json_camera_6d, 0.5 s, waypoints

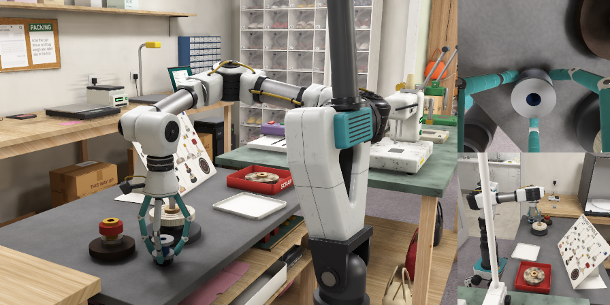R -152 233 1146, 0 97 23, 6 -23 97, 49, tips 0 -30 200, 27 16 200, -27 15 200. Base. Camera 519, 0 -97 -23
{"arm": {"position": [-0.152, 0.233, 1.146], "rotation": [-0.998, -0.015, 0.053, 0.055, -0.230, 0.972], "gripper": 0.049, "thumb": [0.000, -0.030, 0.200], "index": [0.027, 0.016, 0.200], "middle": [-0.027, 0.015, 0.200]}, "base": [0.000, 0.000, 0.000]}

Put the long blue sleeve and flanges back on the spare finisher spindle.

{"arm": {"position": [-0.153, 0.233, 1.146], "rotation": [-0.999, -0.016, 0.051, 0.053, -0.235, 0.970], "gripper": 0.030, "thumb": [0.000, -0.010, 0.194], "index": [0.001, 0.001, 0.191], "middle": [-0.002, 0.001, 0.192]}, "base": [0.000, 0.000, 0.000]}
